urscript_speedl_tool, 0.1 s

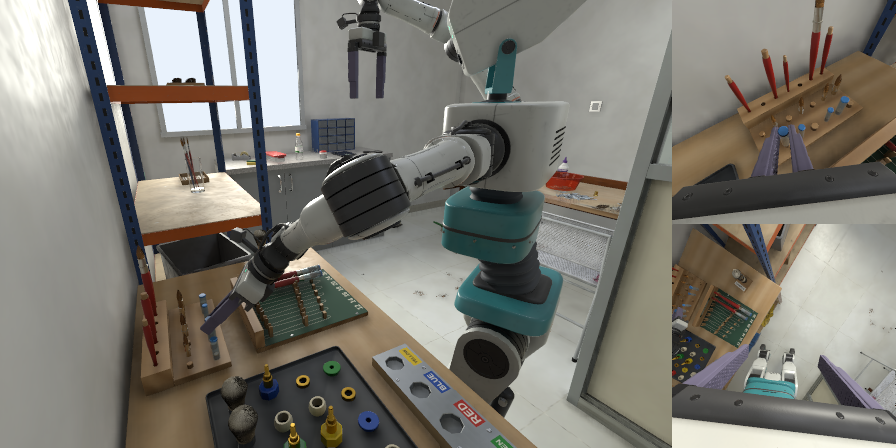R 94 -22 1067, 0 100 0, 62 0 78, 128. L -277 438 599, -71 71 -3, -4 0 100, 17. Base. Camera 1316, -1 34 94, 100 2 0

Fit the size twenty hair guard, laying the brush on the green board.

speedl(in_tool([0.000, 0.000, 0.000, 0.00, 0.00, 0.00]), a=5) # right
rq_move(0) # right
speedl(in_tool([0.162, 0.030, -0.112, 0.00, 0.00, 0.00]), a=5) # left
rq_move(255) # left
set_base([0.000, 0.000, 0.00])
